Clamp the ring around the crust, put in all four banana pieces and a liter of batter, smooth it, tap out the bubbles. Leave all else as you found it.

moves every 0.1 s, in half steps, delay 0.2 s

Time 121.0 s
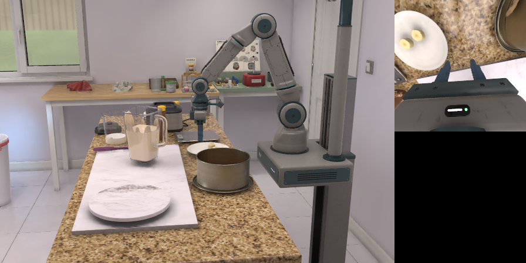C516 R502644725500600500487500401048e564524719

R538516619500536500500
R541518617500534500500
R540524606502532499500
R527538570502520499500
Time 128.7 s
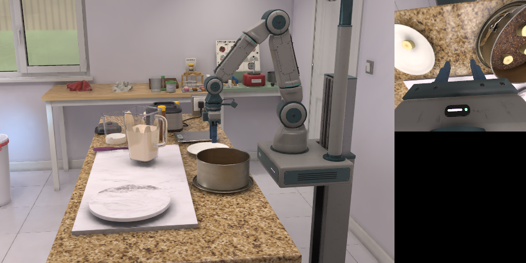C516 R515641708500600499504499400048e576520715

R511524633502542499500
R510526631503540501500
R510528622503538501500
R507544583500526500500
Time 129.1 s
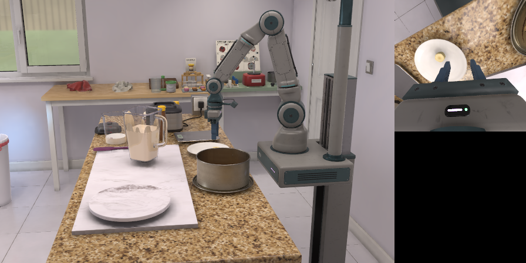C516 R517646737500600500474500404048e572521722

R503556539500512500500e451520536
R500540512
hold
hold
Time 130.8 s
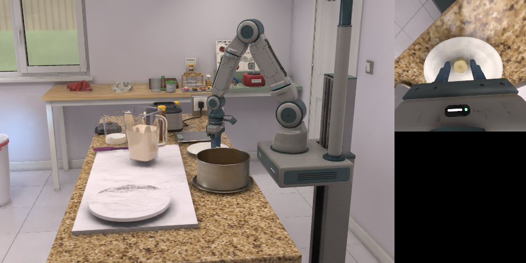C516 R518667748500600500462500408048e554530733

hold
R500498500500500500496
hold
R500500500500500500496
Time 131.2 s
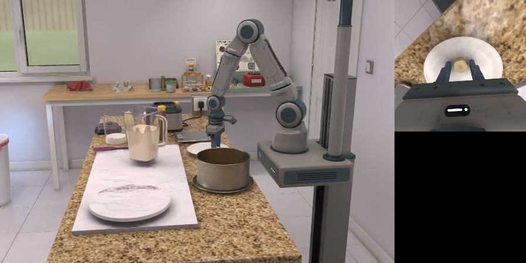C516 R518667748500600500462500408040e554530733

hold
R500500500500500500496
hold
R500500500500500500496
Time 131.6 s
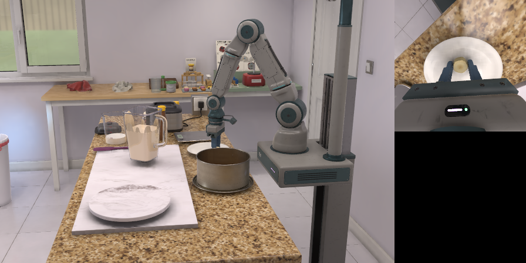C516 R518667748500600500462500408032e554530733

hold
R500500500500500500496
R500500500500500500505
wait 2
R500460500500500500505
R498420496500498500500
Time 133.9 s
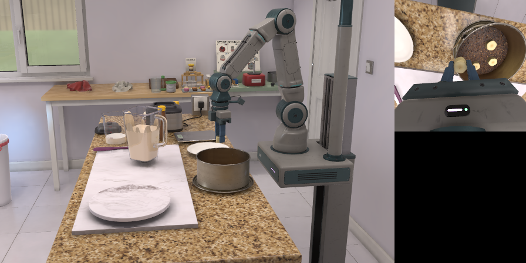C516 R521636674500600501545501411029e577520709

R502586495
R500578500
R500564500
R501546502
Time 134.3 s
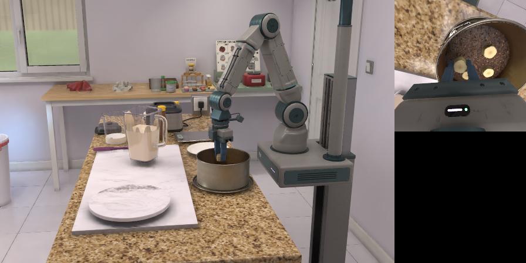C516 R521654670500600500551500414029e562525705

R501524502
R501508502
hold
hold
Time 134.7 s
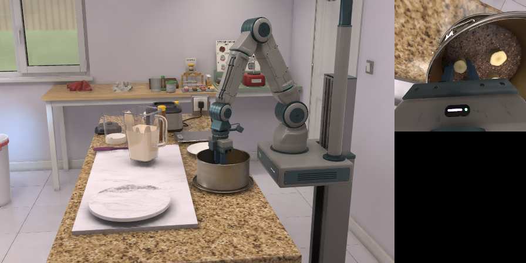C516 R521660670500600500551500414029e556528702

R500500500500500500516
hold
hold
hold
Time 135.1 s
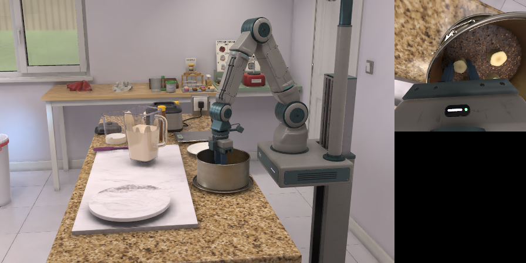C516 R521660670500600500551500414045e556528702

R500490500
R500450500
R498406501
R498386505499502498500
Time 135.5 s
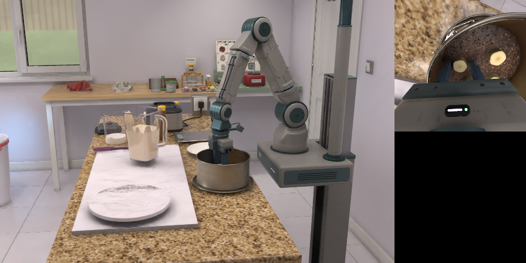C516 R521656670500600500551500414045e560526704

R497394515497508495500
R491432542492526489500
R483472569486544483500
R477498583484552479500
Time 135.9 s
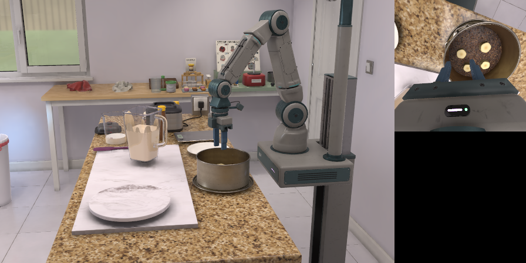C516 R520634676505600495539494408045e576520710

R474508582483552477540
R473512576483552477540
R470514574483552477540
R466512567481552478525
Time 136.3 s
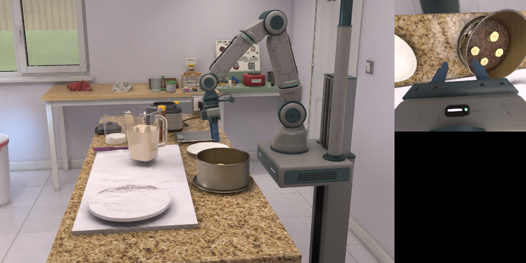C516 R515636691515597481504480402085e571521716

R463510561479550478500
R460510556479550478500
R455510552479550478500e449530553
R453510547480550479500e450532555
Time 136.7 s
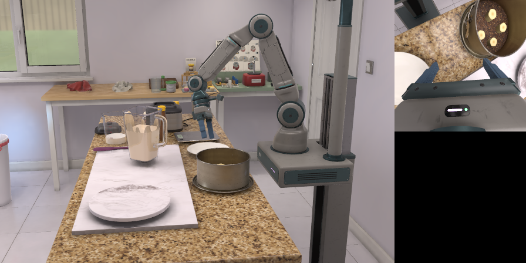C516 R507638705520589459463468413110e559526725

R449508544477550479500
R447508540475550479500
R443508538475548479500
R440506533473548480500
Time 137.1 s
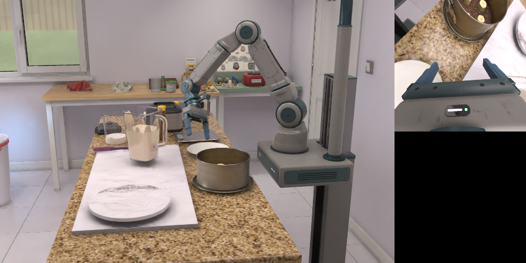C516 R496640715514577438429464439110e549533736

R437506530473548480500
R434506529471548480500
R433506528469548481500
R429506525469546481500
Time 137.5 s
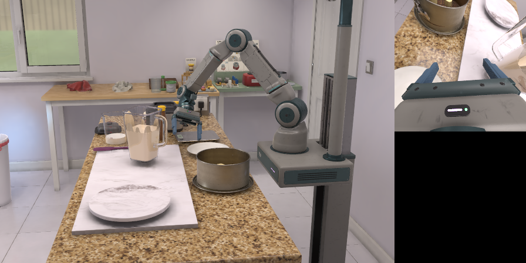C516 R480641722497559419407469481110e540543747

R426504523470546482500
R424504519468546483500
R422504520465546483500
R422506520465546483500
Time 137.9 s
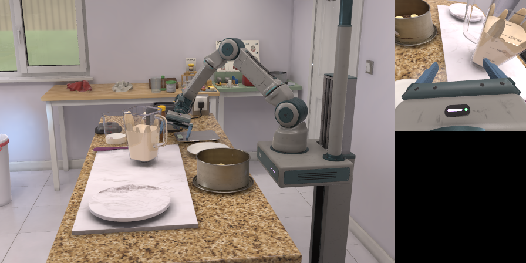C516 R466642727478543412403481515110e535553755

R425512516468544483500
R444528501478530489500
R466542489489516497500
R483530486
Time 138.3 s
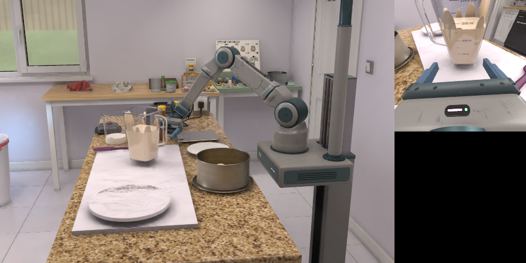C516 R450646730456526414411500545110e530563761

R496510493500502500500
hold
hold
hold
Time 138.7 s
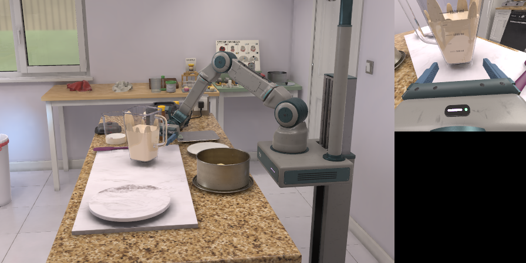C516 R449649728455526415412500547110e528566762

R494518476495500503500
R486534453489500506500
R481538444489500506500
R479526445491500505500
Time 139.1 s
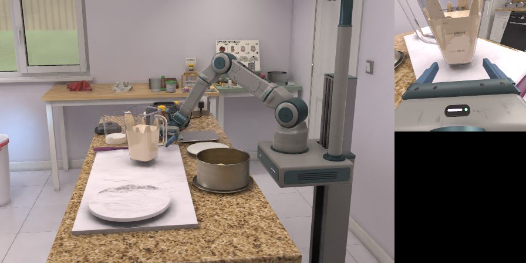C516 R448653724454522414412500547110e526570762

R478514448
R475506450
R473502451
R476500452
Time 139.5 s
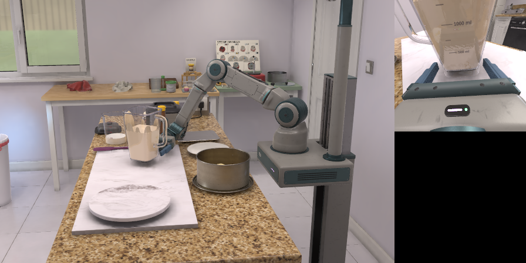C516 R443657712454517413412500547110e521575759

R478500455
R479496461
R487482475
R494472489
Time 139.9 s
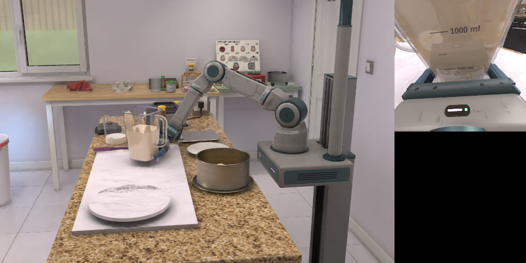C516 R438656702454517413412500547110e518576755

R499478498
hold
hold
R500500500500500500460
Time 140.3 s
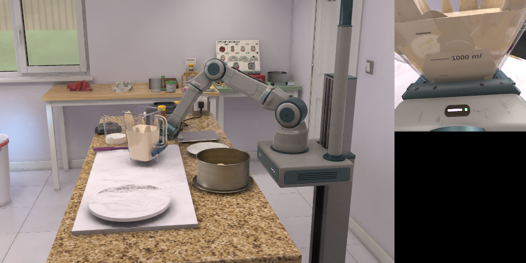C516 R437652701454517413412500547110e519574754

R500500500500500500460
R501500497500500500490
R502500499500500500490
R502500499500500500490
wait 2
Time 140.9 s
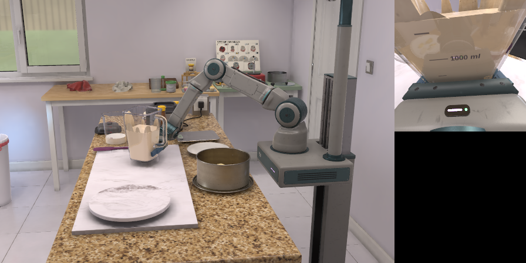C516 R437652701454517413412500547105e519574754

R499470498495500503500
R499438498491500505500
R499404498488500507500
R503392501486502508500
R503380501483500511500
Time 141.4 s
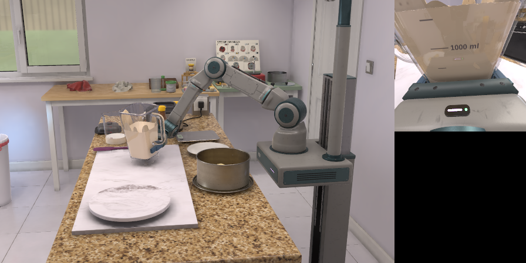C516 R437641701453512412412501547105e522569754

R501388502486500508500
R502426499491500505500
R504470498
hold
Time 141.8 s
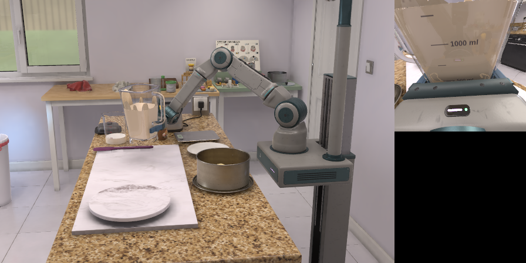C516 R437624701453503412412500547105e527560754

hold
hold
hold
hold
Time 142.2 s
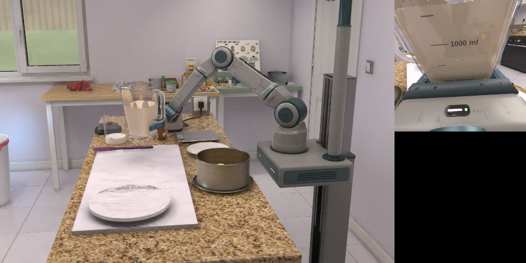C516 R437624701453503412412500547105e527560754

hold
hold
R504490500
R504488500
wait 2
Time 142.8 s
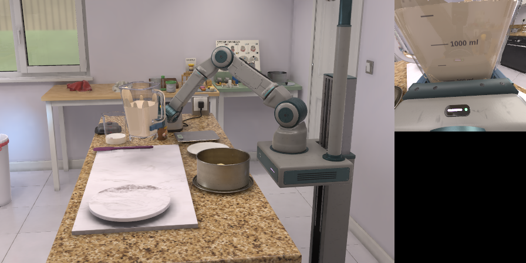C516 R437624701452503412412500548105e527560754

hold
B497500500
B487500500
B473500500
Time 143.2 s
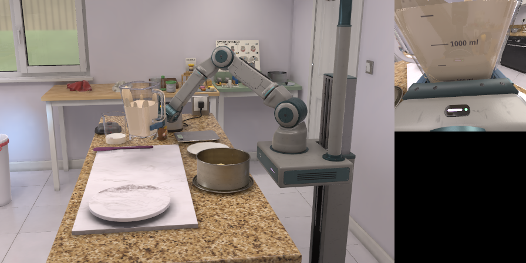C516 R437624701452503412412500548105e528560754

B459500500
B449500500
B443500500
R505490502 B441500500
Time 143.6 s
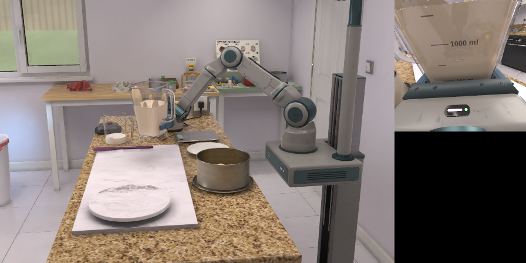C516 R456624704453503412412500548105e544560756

B445500501
B453500501
B465500500
B479500500
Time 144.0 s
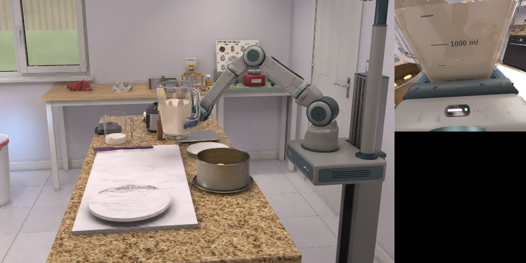C516 R477623707453502412412500547105e567560760

hold
hold
hold
hold
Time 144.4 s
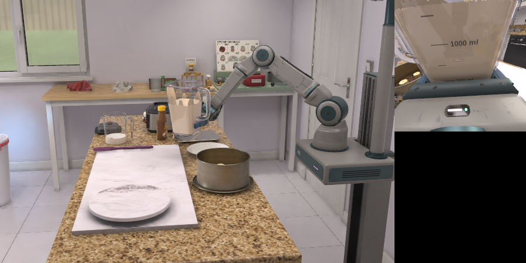C516 R481624708453503412412500547105e572560760

hold
hold
hold
R536482487500486500500
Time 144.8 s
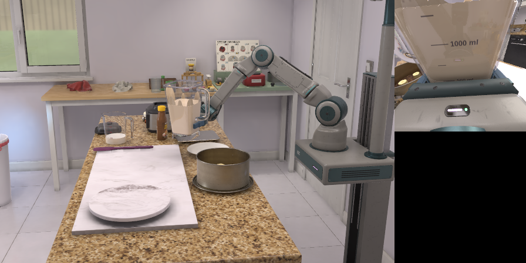C516 R481624707453503412412500547105e572560760

R567474472498470501500
R587472464498466501500
R592476461499468498500
R599482460499472498500
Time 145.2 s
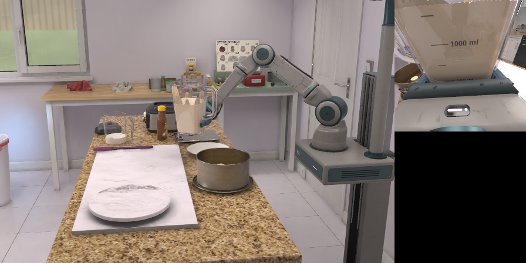C516 R493621703468502405405500532105e574557760

R602486458498474501500
R603492459498478501500
R601492460499478498500
R603492459499478498500
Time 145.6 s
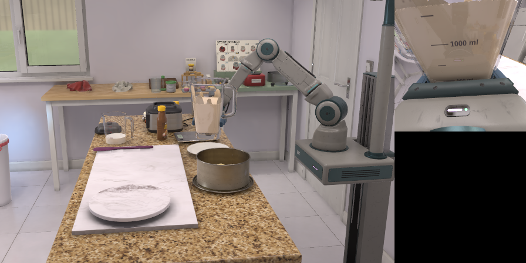C516 R513620694486502401401499514105e578551758

R603492459499478498500
R603494459499478498500
R601492460499478498500
R602496462499478498500
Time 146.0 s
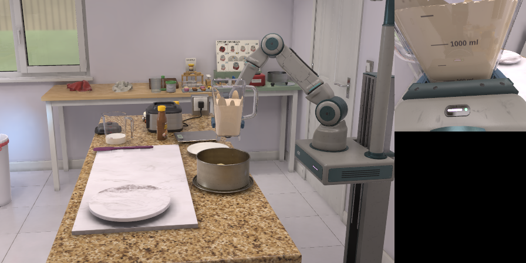C516 R534620685502503400400499498105e582545754

R602500462499476498500
R599518464499472498500
R594534467498470496500
R583550473501470493500
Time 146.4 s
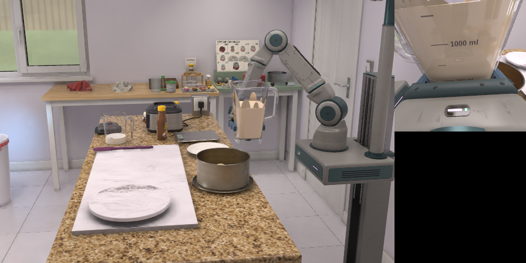C516 R557623676522503402402499478105e583543751

R574556480502472487500
R556546490506478478500
R539530497511488471500
R526516502514494467500
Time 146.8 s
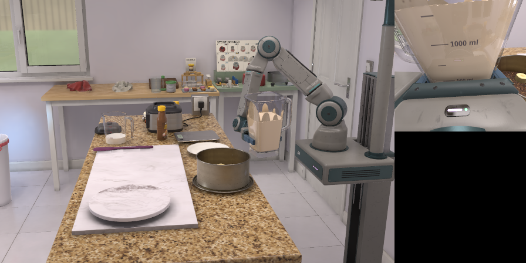C516 R570635672539503408408511462105e574551749

R518508504512498468500
R513504507512500468500
R513500507512500468500
R514498504511498471500
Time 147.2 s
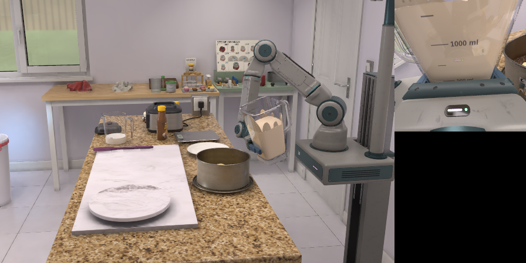C516 R573638673540502409415538464105e571553747

R513498502512498473500
R509496504512500473500
R509492504511500474500
R509490504511500474500
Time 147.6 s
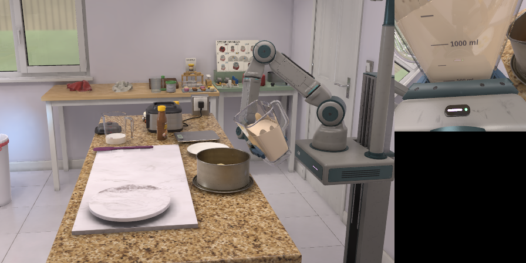C516 R575639674541503409427561469105e571553745

R506486503510500472500
R504480503510500472500
R503476501510500476500
R503480501505500488500
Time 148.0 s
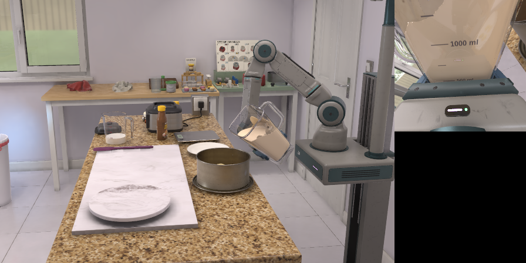C516 R576637674542501409442577475105e571552743

hold
hold
hold
hold
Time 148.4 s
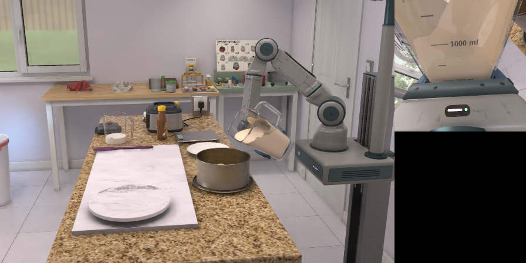C516 R576636674542502409448582477105e572550742

hold
hold
hold
hold
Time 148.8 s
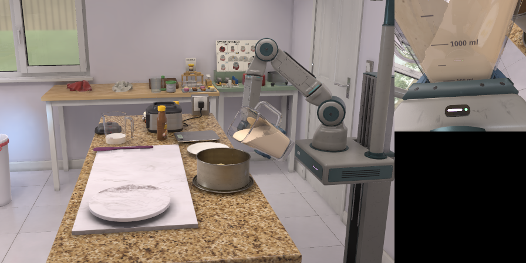C516 R576636674542502409448582477105e572550742

R500494500
hold
R501494502
hold
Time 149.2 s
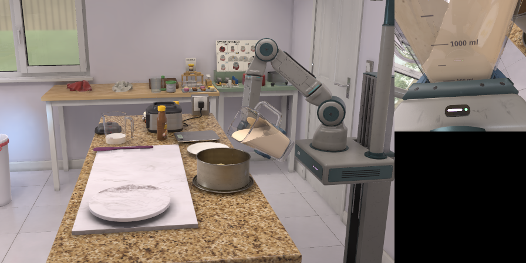C516 R576636674542502409448582477105e572550742

hold
hold
hold
hold
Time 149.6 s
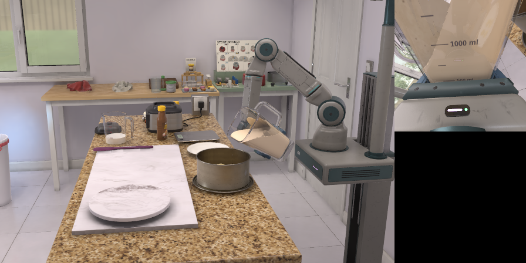C516 R576636674542502409448582477105e572551742

hold
hold
hold
hold
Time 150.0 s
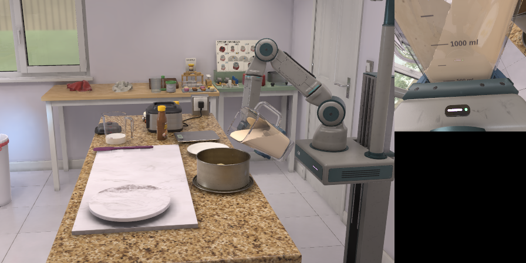C516 R576636674542502409448582477105e572551742

hold
hold
hold
hold
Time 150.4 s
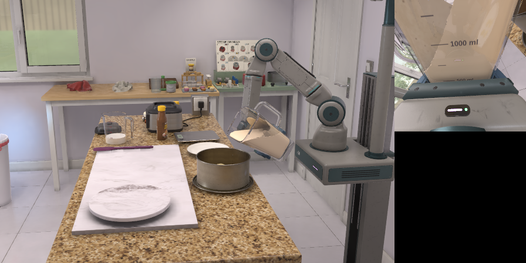C516 R576636674542502409448582477105e572551742

hold
hold
hold
hold
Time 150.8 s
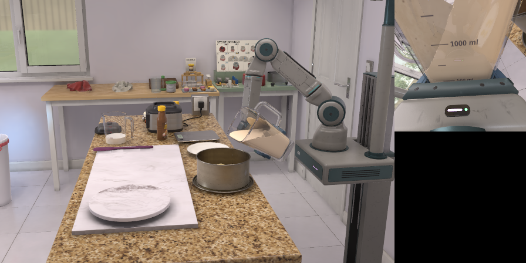C516 R576636674542502409448582477105e572551742

hold
hold
hold
hold
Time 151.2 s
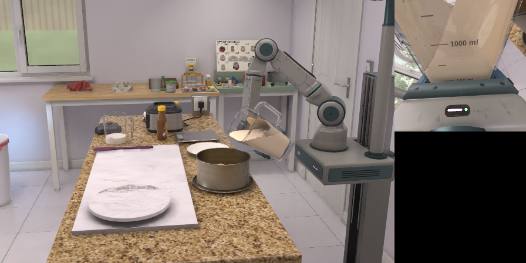C516 R576636674542502409448582477105e572551742

hold
hold
hold
hold
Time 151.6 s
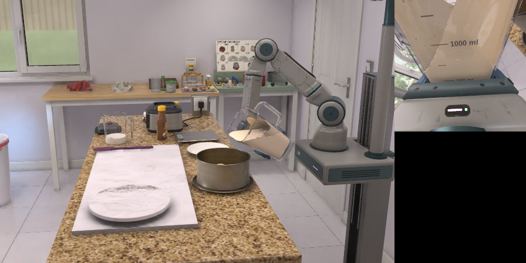C516 R576636674542502409448582477105e572551742

hold
hold
hold
hold
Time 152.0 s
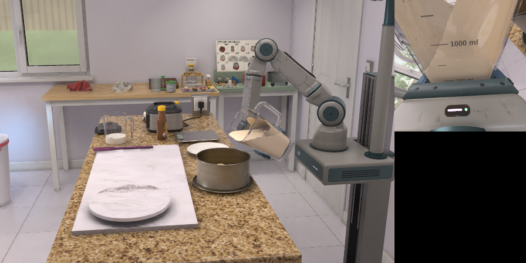C516 R576636674542502409448582477105e572551742

hold
hold
hold
hold
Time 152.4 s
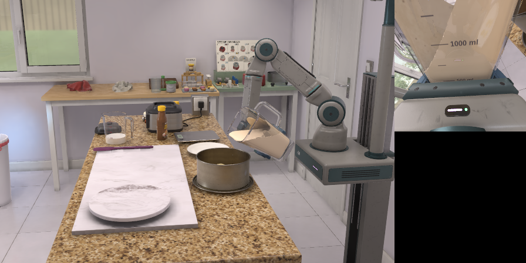C516 R576636674542502409448582477105e572551742

R497482499502500492500
R494472497507500480500
R490464494510500476500
R485458494510500476500
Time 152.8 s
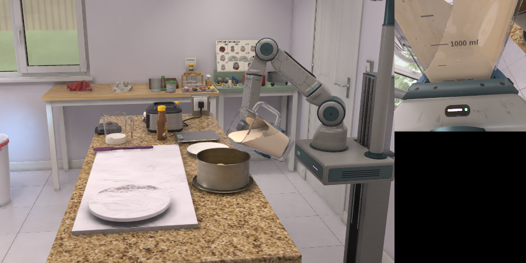C516 R575634674542501409456588481105e573549740

R483456493508500477500
R480456493508500477500
R479456491508500477500
R476456490508500477500
